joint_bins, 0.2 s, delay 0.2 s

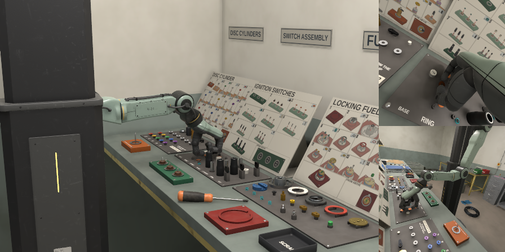R joints 82 10 82 6 -55 4, 209 -564 831, 14 1 -99, 10 -100 0, 7, tips 22 38 129, 24 75 131, 8 53 89, -13 49 79. Torso joints 757. Base. Camera -1456 63 1347, 92 -31 -22, -32 -95 -1

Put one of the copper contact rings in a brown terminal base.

128 128 128 128 128 128 0 128 127 128 128 127 128 128 128 128 128 128 128 128 128 128 128
